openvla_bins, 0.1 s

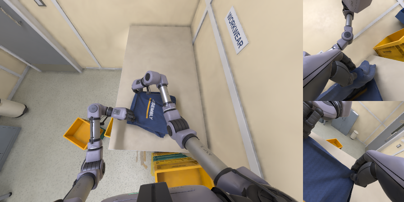R -98 -68 775, 1 36 93, -99 -14 7, 0, tips 13 46 121, 21 57 126, 5 57 126, -11 50 122, -29 51 109. L -138 128 699, 60 37 71, -79 10 61, 0, tips 15 -46 121, 22 -61 127, 5 -60 126, -11 -53 122, -29 -53 110. Base. Camera 834, 0 -36 -93

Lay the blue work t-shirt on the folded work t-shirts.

125 129 133 127 128 127 0 128 128 128 128 128 128 128 128 128 128 128 128 128 128 128 125 129 133 129 126 129 0 128 128 128 128 128 128 128 128 128 128 128 128 128 128 128 128 128 128
